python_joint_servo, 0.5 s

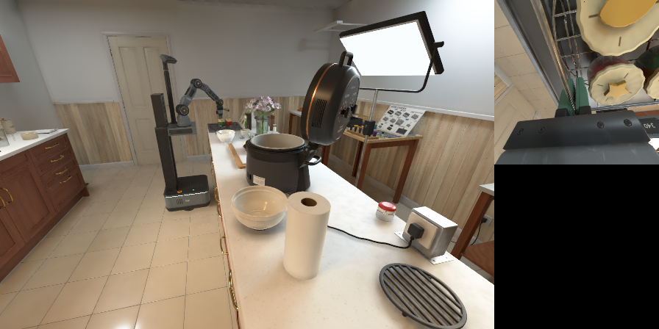R joints -22 29 105 0 45 24, 475 173 77, 0 1 -100, -3 -100 -1, 4. Torso joints 568. Base. Camera 204 -2320 545, 21 89 -40, 97 -24 -1
arm.servo_j([-0.392, 0.514, 1.841, 0.007, 0.785, 0.416])
arm.gripper.move(0.004)
torso.move(0.568)
base.move(0.000, 0.000, 0.000)

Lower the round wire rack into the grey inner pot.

arm.servo_j([-0.395, 0.485, 1.835, -0.003, 0.820, 0.425])
arm.gripper.move(0.000)
base.move(0.000, 0.000, 0.001)
